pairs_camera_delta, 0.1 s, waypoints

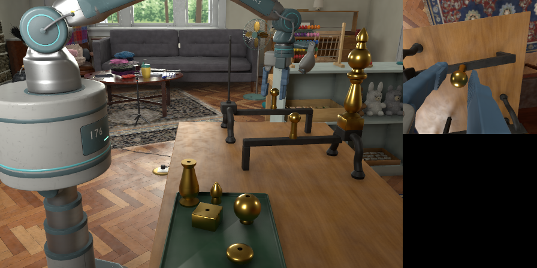R 273 -133 1254, 0 94 34, 91 14 -39, 46. Base. Camera 439, 0 -94 -34

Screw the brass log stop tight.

position x=+1 y=-3 z=+8 rotation rx=+0.0 ry=-24.9 rz=-9.0 | base forward=+1 left=+1 turn_left=+0.0
